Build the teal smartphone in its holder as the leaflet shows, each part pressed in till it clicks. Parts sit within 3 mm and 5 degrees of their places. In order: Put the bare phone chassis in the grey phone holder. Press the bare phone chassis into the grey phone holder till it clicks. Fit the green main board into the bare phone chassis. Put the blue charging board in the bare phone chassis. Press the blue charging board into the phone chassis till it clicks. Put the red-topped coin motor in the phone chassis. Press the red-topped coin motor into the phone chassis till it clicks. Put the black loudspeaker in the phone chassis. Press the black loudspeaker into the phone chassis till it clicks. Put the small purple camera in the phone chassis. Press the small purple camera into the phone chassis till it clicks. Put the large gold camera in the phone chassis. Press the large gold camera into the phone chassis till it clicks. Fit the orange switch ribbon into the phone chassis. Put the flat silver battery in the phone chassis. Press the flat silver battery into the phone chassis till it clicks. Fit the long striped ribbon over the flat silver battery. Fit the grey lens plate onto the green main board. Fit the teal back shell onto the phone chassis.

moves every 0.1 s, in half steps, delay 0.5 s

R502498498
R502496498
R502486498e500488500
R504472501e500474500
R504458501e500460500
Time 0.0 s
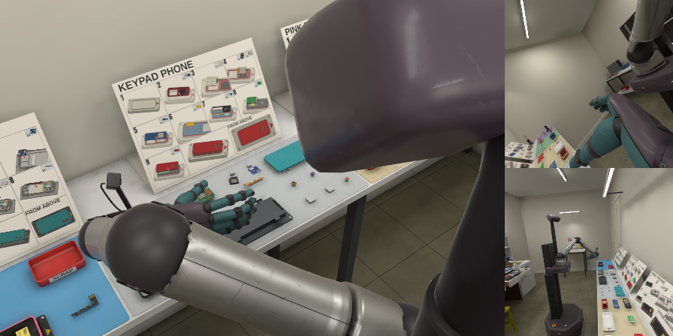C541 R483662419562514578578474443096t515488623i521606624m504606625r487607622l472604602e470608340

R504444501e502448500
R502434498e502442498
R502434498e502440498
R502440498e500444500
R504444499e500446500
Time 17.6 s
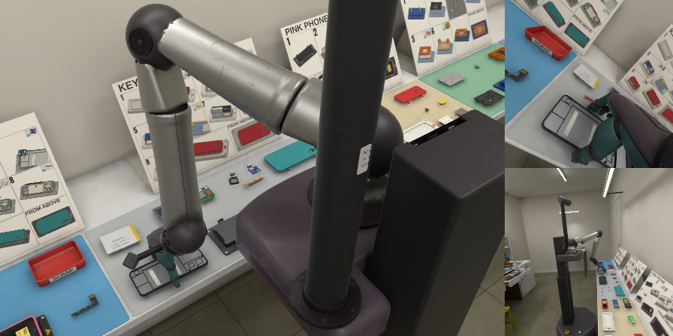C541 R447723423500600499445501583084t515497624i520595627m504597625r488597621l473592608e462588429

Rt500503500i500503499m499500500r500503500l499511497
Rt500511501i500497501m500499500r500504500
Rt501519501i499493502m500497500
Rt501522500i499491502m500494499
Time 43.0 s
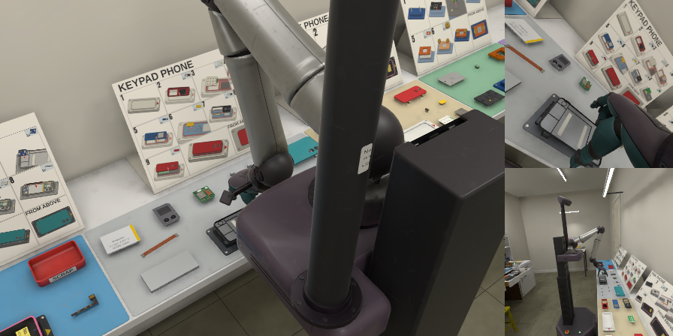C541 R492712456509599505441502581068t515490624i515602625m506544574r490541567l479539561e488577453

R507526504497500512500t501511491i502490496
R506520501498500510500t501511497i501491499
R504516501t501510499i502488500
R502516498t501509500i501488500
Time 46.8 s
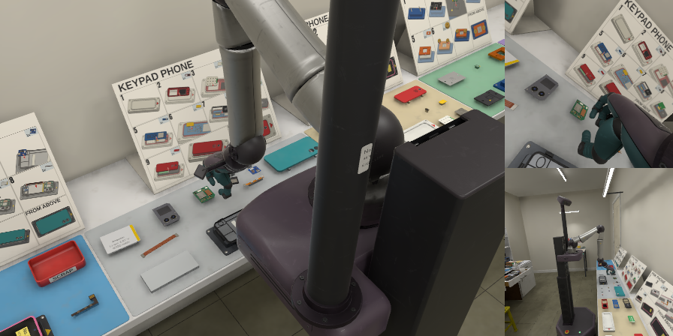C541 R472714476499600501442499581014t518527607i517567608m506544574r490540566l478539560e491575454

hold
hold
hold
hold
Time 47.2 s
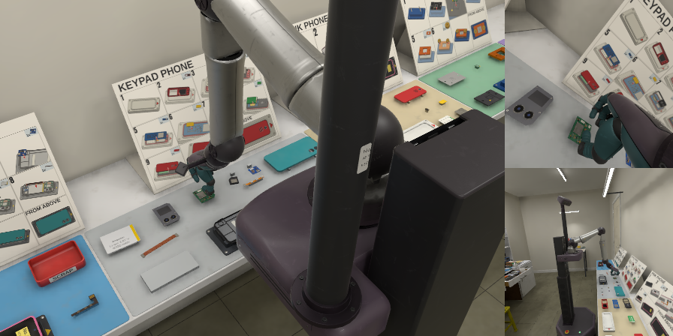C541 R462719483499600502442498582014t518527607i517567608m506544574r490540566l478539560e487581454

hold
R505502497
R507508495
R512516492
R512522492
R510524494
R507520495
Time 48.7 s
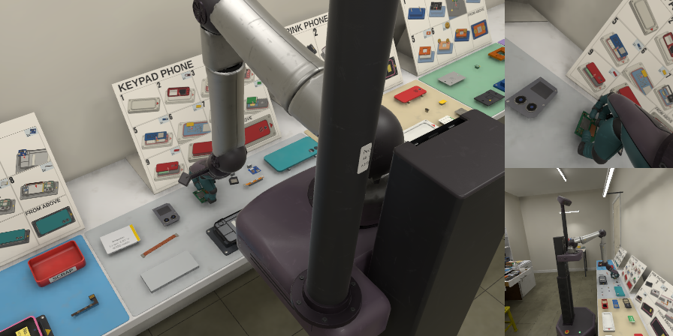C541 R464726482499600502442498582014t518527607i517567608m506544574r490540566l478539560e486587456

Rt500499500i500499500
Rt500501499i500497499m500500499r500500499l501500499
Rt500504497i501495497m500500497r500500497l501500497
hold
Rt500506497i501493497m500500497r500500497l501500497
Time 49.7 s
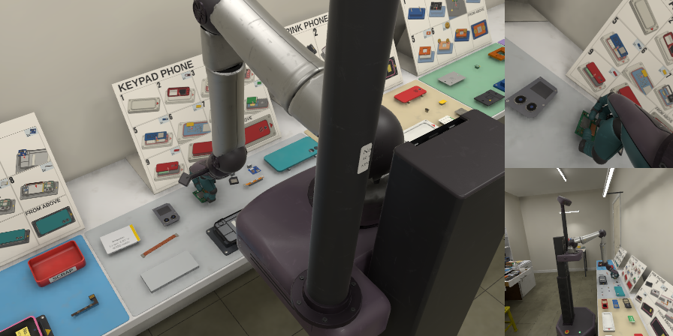C541 R464726482499600502442498582008t518530606i518563608m506544571r490540563l479539557e486587456

R520474494500470500500m500500497r499501498l500501498
R529474490500462500500
R538476486500454500500
R548474480500446502500m500501498r500501499l500501499
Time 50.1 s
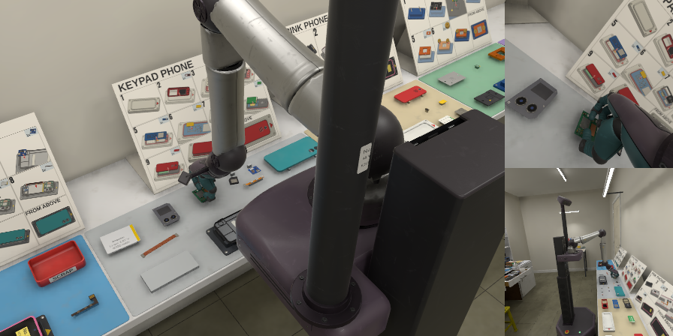C541 R463725482499600502442498582008t518530607i518562608m506544568r491540560l479539555e486586455

R556476478500440502500
R565478476498436502500
R569480475498434500500r500502499l500501499
R572484473498432500500e597488524
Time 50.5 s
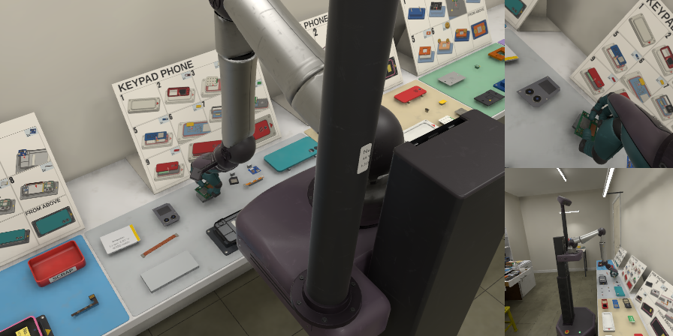C541 R466720481499600502429498570008t518530607i518562608m506544564r490540557l479540552e492582458

R572488473500432500500
R572490473500430500500
R572494471498432500500
R572496471498432500500
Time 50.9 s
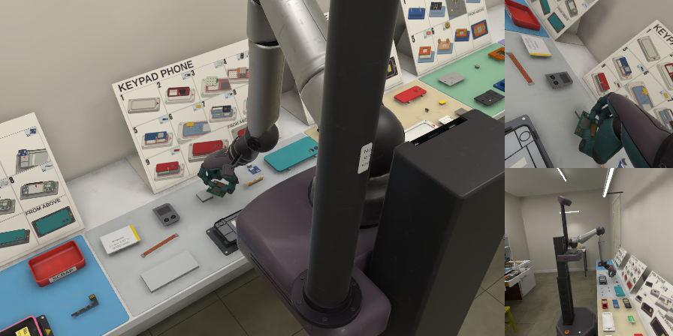C541 R475717478498600501410497543009t518530607i518562608m506545563r490541557l478541551e507579464

R572500471498432500500
R567504474498432500500
R561510477498436500500
R548514480498444500500
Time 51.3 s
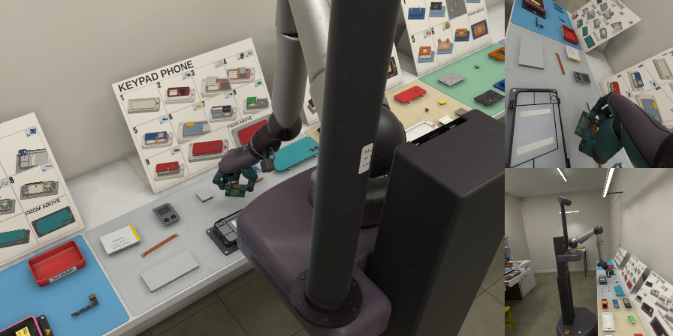C541 R486715474498600501400497507009t518530607i518562608m506545563r490543556l478542551e521577467

R536516486498452500500
R523518491498464500500
R514518493500476500500
R507514495500486498500
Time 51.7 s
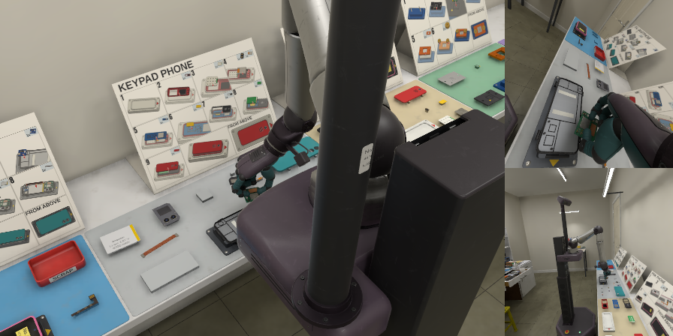C541 R497715469497600500405498470009t518530607i518562608m506545563r490543556l478542551e521577468

R503508497
hold
R500500500500500500500
hold
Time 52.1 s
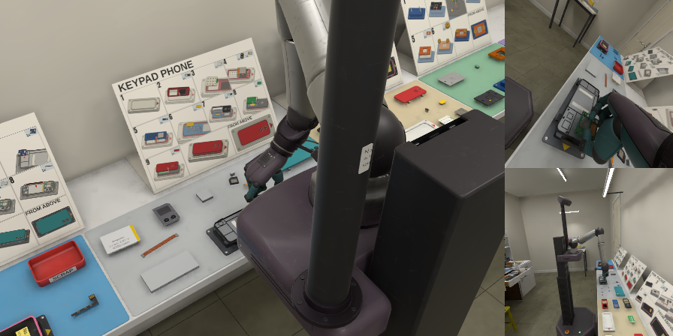C541 R502717467498600499416497446009t518530607i518562608m506545563r490543556l478542551e518581468

hold
hold
hold
hold
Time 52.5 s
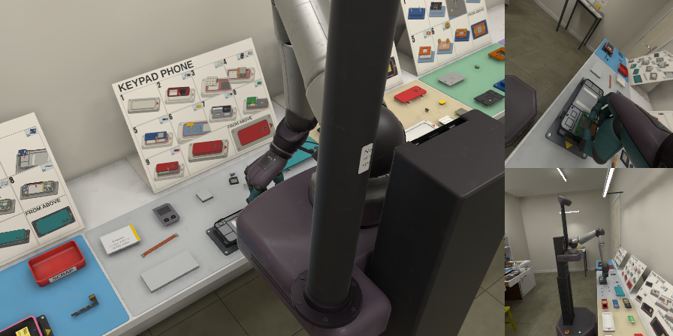C541 R503719467498600499418498442009t518530607i518562608m506545563r490543556l478542551e516583469

R501502496502504498500
R499506496503506495500
R499508496503506495500
R498510498
R500510498
R500510498
R502508498
R502508498
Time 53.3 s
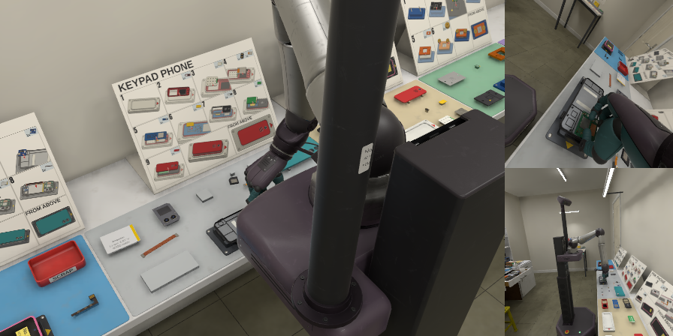C541 R503720467500600499417499444009t518530607i518562608m506545563r490543556l478542551e516583469

R502508498
R500510498
hold
hold
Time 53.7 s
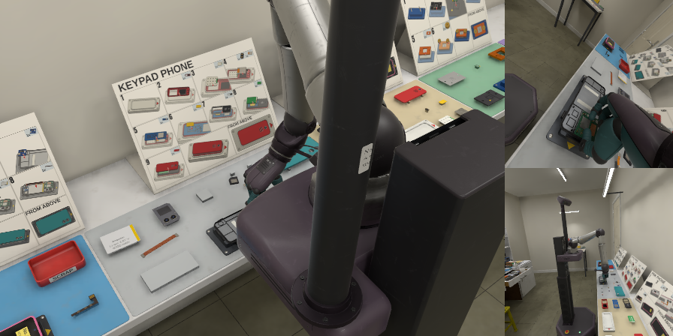C541 R503721467501600500416501445009t518530607i518562608m506545563r490543556l478542551e516584469

hold
R500504498t500503498i501497499
R500498498t500500501i500499500
R500496498t500498500i500502500
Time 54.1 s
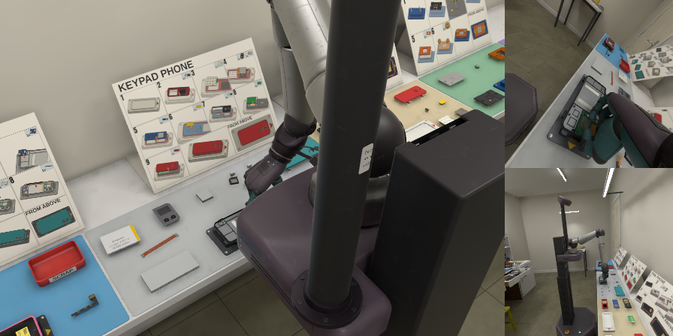C541 R503722467501600500416501445009t518530607i518562608m506545563r490543556l478542551e516584469

R502494498
R502488498
R502480498500502500500t499500500m500499503r500499502l500499501
R502474498500506500500t500501500m500499507r500497503l501497503
R502472498500514500500m500498507r500498506l500499504e517472496
R505472495500528502500m500500506r500499504l500499503
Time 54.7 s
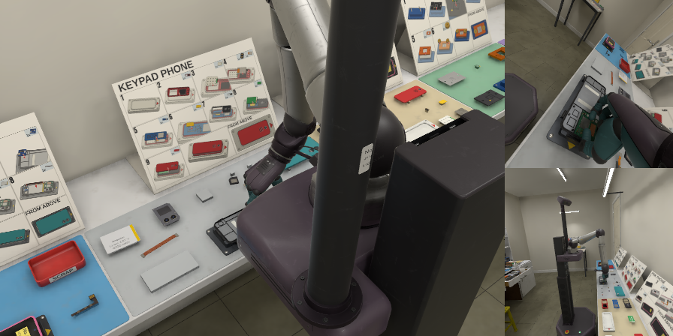C541 R503722467501600500416501445010t518529607i518563608m506545563r490543556l478542551e515584469

R512474494500544502500m500500505r500500503l501500506
R518478494500560502500r500500502
R522480495500570500500t500501499i500499500m500500503r500500505
R523484497500576500500t500501500r500500502
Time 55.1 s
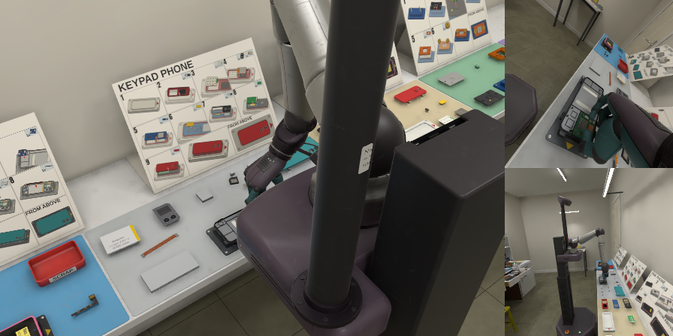C541 R503719467501600500416501446010t517529607i518564608m506544567r490540558l478540553e515582468

R522486501500580500500t500501500r500500503
R521488505502582500500
R519490508502582500500
R518492512502580500500
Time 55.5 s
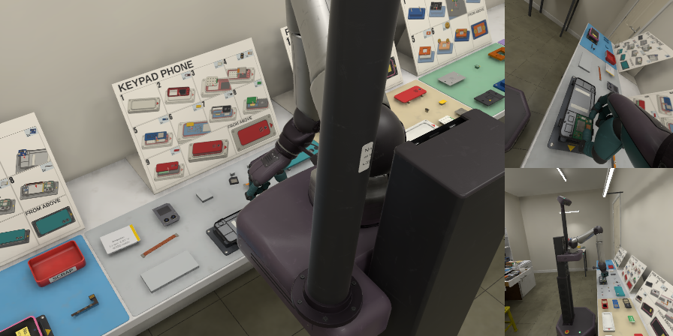C541 R504715466500600500405500469010t518529607i518564608m506543573r490540563l479539559e522577468

R514494518500580500500
R511496523502582500500
R510498527502582500500
R507500530502582500500
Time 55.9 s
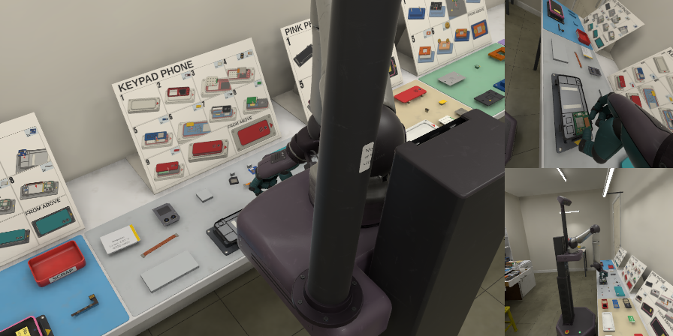C541 R508713467500600500401500513008t518530607i518564608m506543574r490540566l479540559e534574468

R504500536502582500500
R499500539502582500500
R497502542502582498500
R494502546502580498500
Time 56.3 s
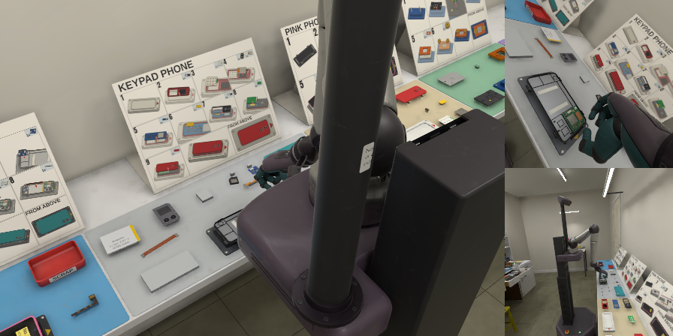C541 R509712469500600500413500550008t518530607i518564608m506543574r490540566l479540559e538573468

R490504551502580498500
R488504555502580500500
R483506558502582500500
R482508562502582500500
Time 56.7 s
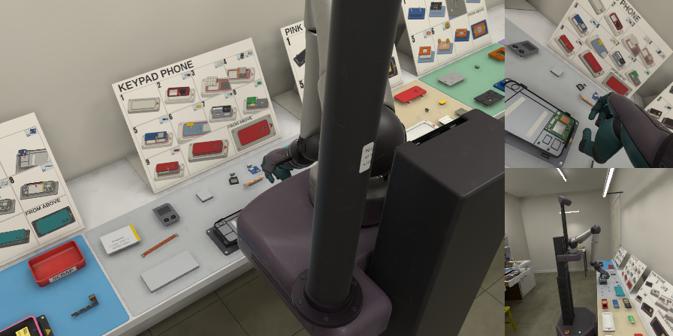C541 R510712476499600500449499586008t518530607i518564608m506543574r490540566l479540559e532574468

R478510563502580498500
R475510566502580498500
R472512568502580498500e423522478
R468514567502578500500
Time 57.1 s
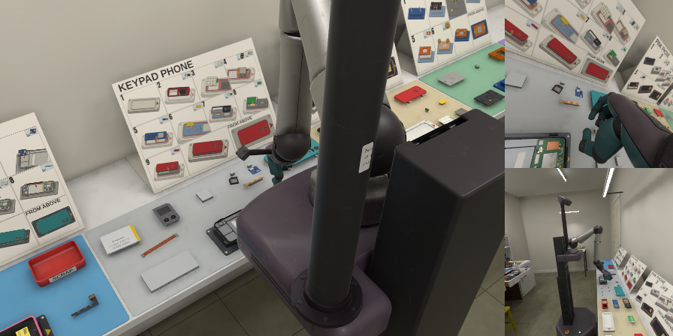C541 R509713484500600501492499600008t518530607i518564608m506543574r490540566l479540559e521575467

R469518563502576500500
R474520552500568502500
R481522539500560500500
R488520524498546500500
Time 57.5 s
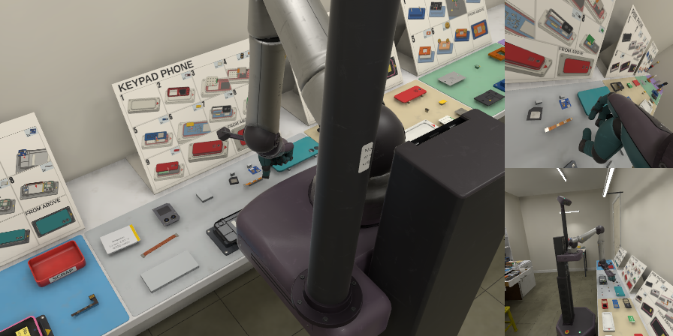C541 R506715494501600502536498593008t518530607i518564608m506543574r490540566l479540559e508576464

R495516513500532500500
R499508506500518500500
hold
hold
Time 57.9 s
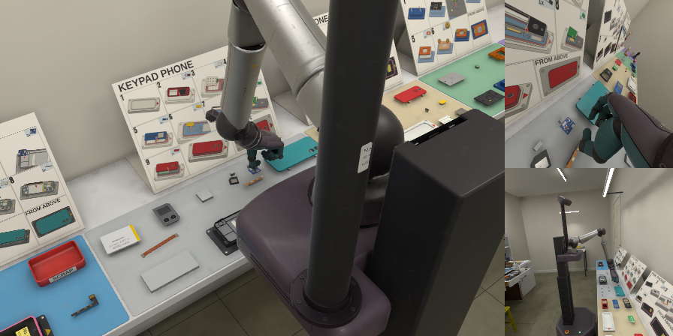C541 R502717504502600502567497574008t518530607i518564608m506543574r490540566l479540559e501582463

hold
hold
hold
hold
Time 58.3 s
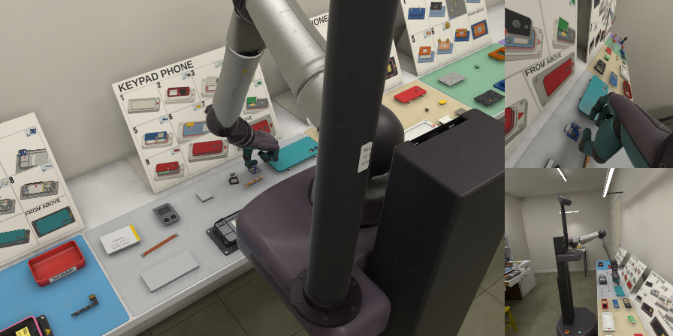C541 R501720507502600501582497558008t518530607i518564608m506543574r490540566l479540559e502587465

hold
R501506496
R499514496
R497526493
R497534493500498500500
R499534494
R501526496
R501518496
hold
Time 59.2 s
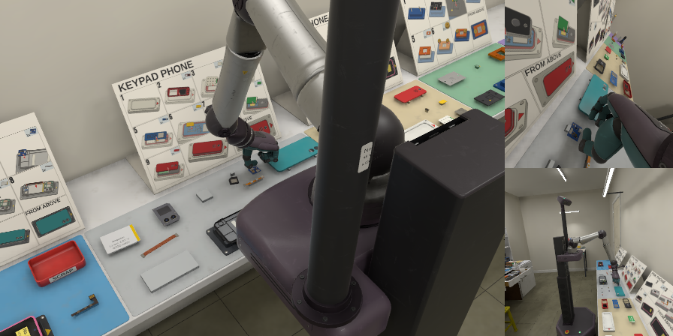C541 R500721507502600501582497557008t518530607i518564608m506543574r490540566l479540559e502588466

hold
hold
Rt500504500i500495500
hold
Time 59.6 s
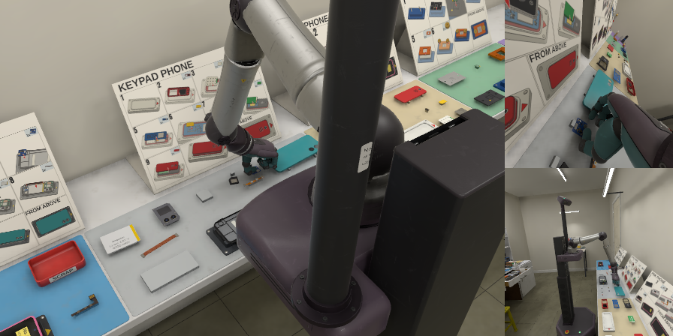C541 R500726506503600501581497558008t518530607i518564608m506543574r490540566l479540559e501593466

Rt500504500
Ri501495500
Rt500502500i501495500
Rt500502500i501495500
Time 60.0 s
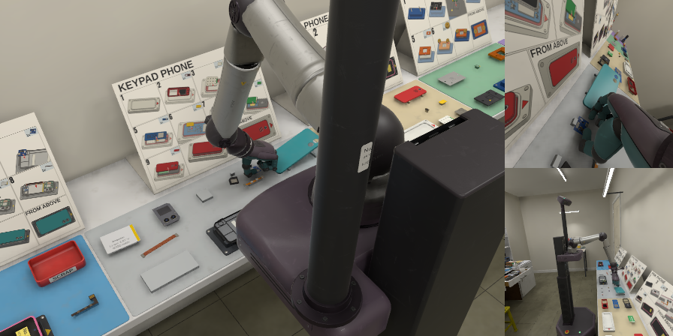C541 R500728506503600501581497558008t518530607i518564608m506543574r490540566l479540559e500594466

Rt500502500i501495500
Rt500499499i500499499
Rt500502498i500497498m500500498r500500498l500500499
Rt500503497i500497497m500500497r500500497l500500497
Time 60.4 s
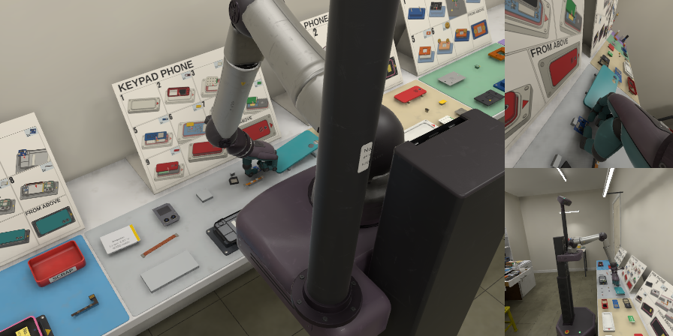C541 R500728506503600501581497558001t518535607i518558608m506543574r490540566l479540559e500594466

Rt500505498i500496498m500500497
Rt501506498i501495498m500500497r500500497
Rt501506497m500500497r500500497l500500498
Rt501507497i501494497m500500497l500500498
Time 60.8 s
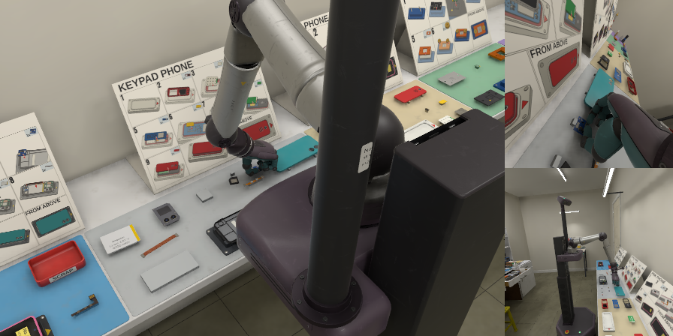C541 R500728506503600501581497558000t518535607i519555609m506543574r490540566l479540559e500594466

R502500500m500500497r500500497l501501498
Rm500500497r500500497l501501498
hold
R502496498m500500497r499501498l500500498
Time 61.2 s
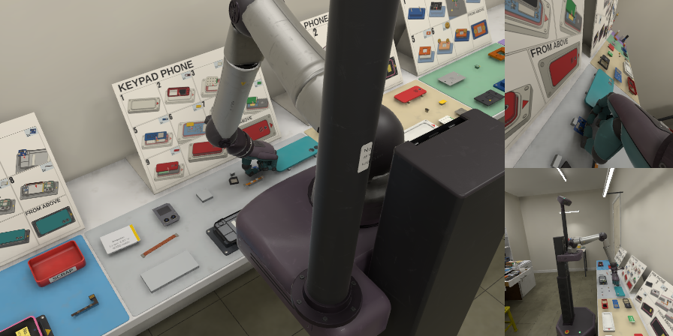C541 R500728506503600501581497558000t518535606i519554608m506543571r490540563l479540557e500594466

R502488498
R500478498500504500500
R499470496500510500500m500501498r500501499l500501499
R497466485500520500500
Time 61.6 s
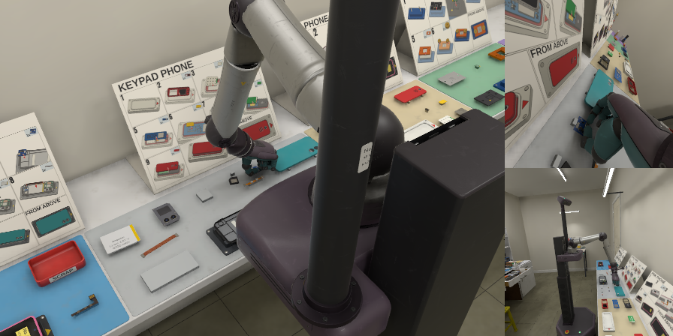C541 R500728506503600501581497558000t518535607i519554608m507544567r491540559l479541554e500594466

R492466472500530500500
R485470456500540500500r500501499
R479472440500548500500
R474474424500556500500
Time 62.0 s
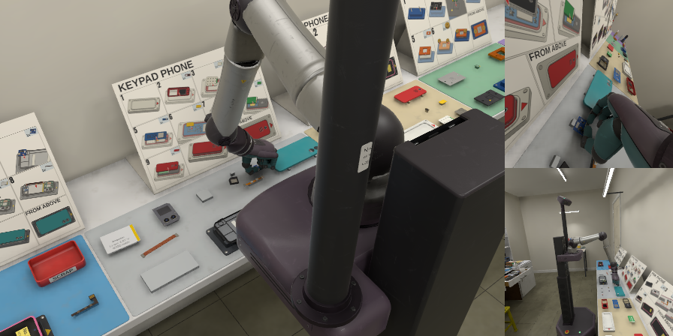C541 R500726506503600501582497558000t518535607i519554608m507544565r490540558l479541552e501593466

R471476411500562500500i501493496r500501499l500500499
R467478402500564500500
R466480398500566500500
R464484396498566500500
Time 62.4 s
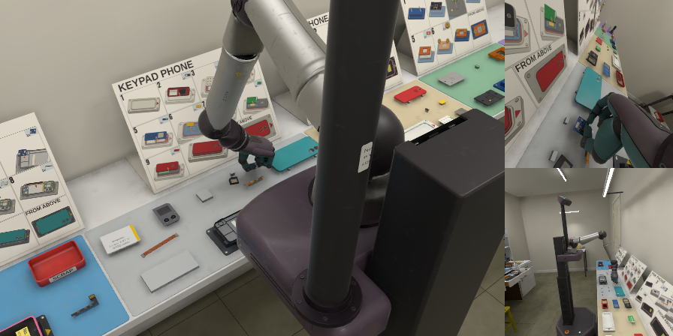C541 R498721501503600501590497542000t518535607i519554608m507545563r490542557l478542552e501589466

R465486394498566500500e489498493
R465490394498566500500
R467492394500566500500
R467494394500568502500
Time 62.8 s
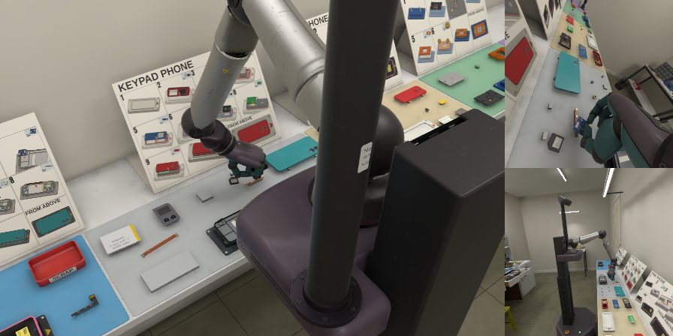C541 R494717490503600501599497515000t518535607i519554608m507545563r490542556l478542551e500588464

R466498396500568502500
R467502402500566502500e521516515
R471508409498564500500e539532527
R476512423498558500500e554542535
